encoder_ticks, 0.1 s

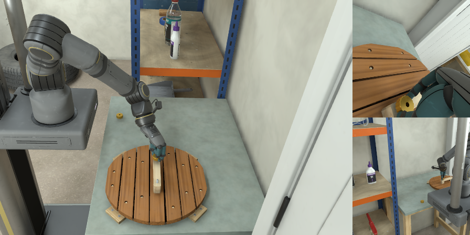R joints 74 42 65 133 73 -56 -55, 411 -144 78, 1 1 -100, 52 -85 -1, 11, tips 11 23 104, 13 55 105, 5 38 52. Torso joints 572. Base. Camera 379 -878 759, 9 81 -58, 100 -6 7
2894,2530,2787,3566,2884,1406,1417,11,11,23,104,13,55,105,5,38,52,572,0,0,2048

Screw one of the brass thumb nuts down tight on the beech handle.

2721,2617,2741,3395,3115,1145,1652,0,18,39,99,15,45,102,5,38,52,573,0,0,2048
